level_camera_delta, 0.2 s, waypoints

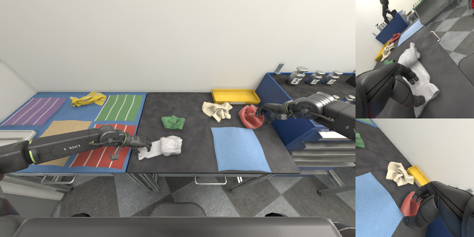R 407 443 367, 0 100 0, -18 0 98, 44, tips 13 11 104, 18 67 105, 3 68 105, -11 68 102, -23 70 92. L -178 576 265, 1 100 0, -95 1 -31, 35, tips 13 -15 105, 20 -64 106, 5 -63 106, -9 -34 56, -18 -33 50. Base. Head 0 50. Camera 1396, 0 77 64, 100 0 0

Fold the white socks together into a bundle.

R500500500500500500501t500500500i500500500m500500500r500501500l500500500 L502509500500500500501t500500500i500500500m500500500r500500500l501500499 B500500500 E501500
